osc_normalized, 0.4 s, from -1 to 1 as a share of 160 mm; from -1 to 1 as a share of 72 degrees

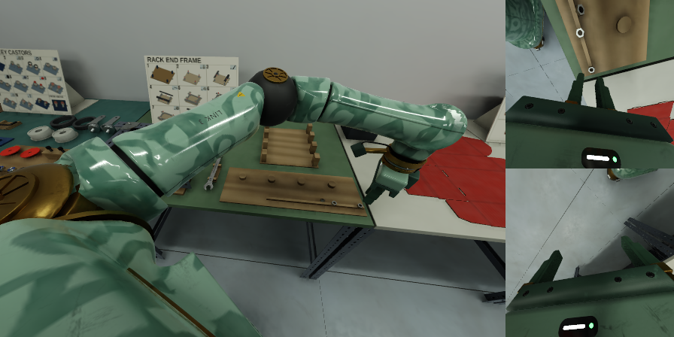R 342 -457 207, 0 -1 -100, 0 100 -1, 110. L 588 -1 70, 0 0 -100, 99 10 0, 22. Base. Head 42 46. Camera 181 55 446, 51 47 -72, 67 -74 0

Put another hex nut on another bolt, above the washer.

[0.000, 0.000, 0.000, 0.000, 0.000, 0.000, -1.00, -0.001, -0.001, -0.043, 0.000, 0.000, 0.000, 0.60, 0.000, 0.000, 0.000, 0.000, 0.000]
